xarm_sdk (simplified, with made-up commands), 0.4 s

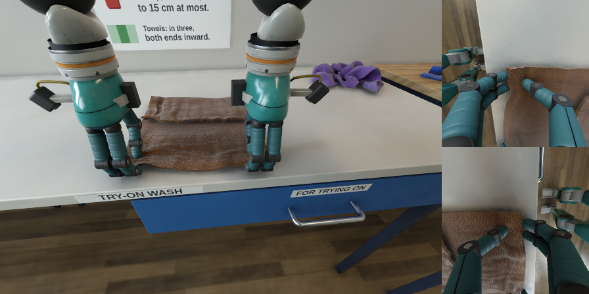R 416 -90 838, 0 0 -100, -100 2 0, 23, tips 0 -21 145, 12 20 147, -12 19 147. L 427 122 838, 1 0 -100, 100 -4 1, 22, tips 0 20 145, 12 -19 147, -12 -19 147. Base. Head -6 40. Camera 192 -8 1052, 76 -8 -64, -10 -100 0
right.set_servo_cartesian([416.3, -90.4, 838.4, -179.9, 0.1, -91.2])
right.set_gripper_position(158)
right.move_thumb(0.0, -20.8, 145.1)
right.move_index(11.5, 20.3, 147.1)
right.move_middle(-11.5, 19.0, 146.6)
left.set_servo_cartesian([427.1, 121.8, 837.8, 179.6, -0.1, 87.8])
left.set_gripper_position(148)
left.move_thumb(0.0, 20.3, 144.8)
left.move_index(11.5, -18.7, 146.6)
left.move_middle(-11.5, -18.7, 146.8)
base.move(0.0, 0.0, 0.0)
head.move(-5.7, 40.2)

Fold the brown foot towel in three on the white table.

right.set_servo_cartesian([422.3, -90.8, 836.6, -180.3, 0.1, -91.2])
right.set_gripper_position(65)
right.move_thumb(0.0, -14.0, 145.2)
right.move_index(11.5, 11.4, 146.9)
right.move_middle(-11.5, 11.4, 146.7)
left.set_servo_cartesian([432.6, 121.5, 835.1, 179.9, 0.0, 87.8])
left.set_gripper_position(61)
left.move_thumb(0.0, 13.9, 145.2)
left.move_index(11.5, -11.1, 146.7)
left.move_middle(-11.5, -11.1, 146.8)
base.move(0.1, -0.1, 0.0)
